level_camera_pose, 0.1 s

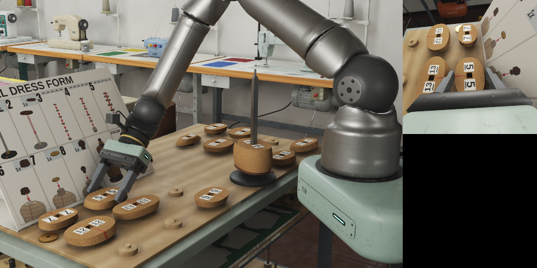R -215 455 1121, -40 70 -59, -82 0 57, 73. Base. Camera 492, 0 27 96, 100 1 0
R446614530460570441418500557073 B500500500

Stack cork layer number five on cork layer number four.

R446613530460571442418500558066
